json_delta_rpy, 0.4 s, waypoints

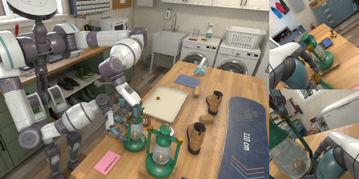R 697 99 54, 81 31 -49, 36 -93 0, 32, tips 28 22 153, 26 94 155, 9 54 91. L 753 56 230, 0 1 -100, -98 -22 0, 8, tips 10 -39 154, 34 -79 155, 9 -55 87. Base. Camera 1193 -442 772, -56 66 -50, 75 66 4

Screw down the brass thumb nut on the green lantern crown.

{"right": {"position": {"x": 2.0, "y": -0.1, "z": -14.7}, "rotation": {"roll": 0.2, "pitch": 1.8, "yaw": 0.0}, "thumb": {"thumb_x": -6.9, "thumb_y": -0.4, "thumb_z": -0.1}, "index": {"index_x": -4.1, "index_y": -0.8, "index_z": -0.4}, "middle": {"middle_x": 0.0, "middle_y": 0.0, "middle_z": -0.2}}, "left": {"position": {"x": 2.1, "y": 0.1, "z": -1.9}, "rotation": {"roll": 0.0, "pitch": 0.1, "yaw": 0.0}, "grip": 0.00, "thumb": {"thumb_x": 12.0, "thumb_y": -8.8, "thumb_z": -2.3}, "index": {"index_x": -10.1, "index_y": 9.5, "index_z": -2.4}, "middle": {"middle_x": 0.0, "middle_y": 0.0, "middle_z": 0.1}}, "base": {"forward": 0.0, "left": 1.0, "turn_left": 0.0}}
